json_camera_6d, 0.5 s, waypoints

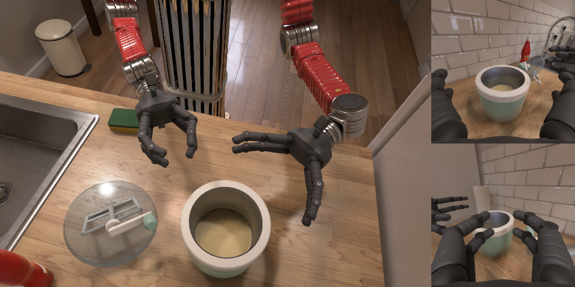R -77 15 535, 40 77 -50, -91 31 -26, 40, tips 18 -30 147, 18 26 147, -18 26 147, -18 -26 147. L 94 71 517, -79 55 -29, -62 -65 45, 126, tips 18 96 132, 18 -96 133, -18 -96 133, -18 96 133. Camera 632, 3 -59 -81
{"right": {"position": [-0.077, 0.015, 0.535], "rotation": [0.045, -0.563, -0.825, -0.913, 0.311, -0.262], "gripper": 0.040, "thumb": [0.018, -0.030, 0.147], "index": [0.018, 0.026, 0.147], "middle": [-0.018, 0.026, 0.147], "ring": [-0.018, -0.026, 0.147]}, "left": {"position": [0.094, 0.071, 0.517], "rotation": [-0.056, -0.532, -0.845, -0.616, -0.648, 0.448], "gripper": 0.126, "thumb": [0.018, 0.096, 0.132], "index": [0.018, -0.096, 0.133], "middle": [-0.018, -0.096, 0.133], "ring": [-0.018, 0.096, 0.133]}}

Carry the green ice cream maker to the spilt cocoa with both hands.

{"right": {"position": [-0.079, 0.040, 0.568], "rotation": [0.045, -0.563, -0.825, -0.913, 0.311, -0.262], "gripper": 0.019, "thumb": [0.018, -0.018, 0.147], "index": [0.018, 0.015, 0.147], "middle": [-0.018, 0.015, 0.147], "ring": [-0.018, -0.015, 0.147]}, "left": {"position": [0.093, 0.096, 0.550], "rotation": [-0.055, -0.532, -0.845, -0.616, -0.648, 0.448], "gripper": 0.126, "thumb": [0.018, 0.096, 0.131], "index": [0.018, -0.096, 0.132], "middle": [-0.018, -0.096, 0.132], "ring": [-0.018, 0.096, 0.132]}}
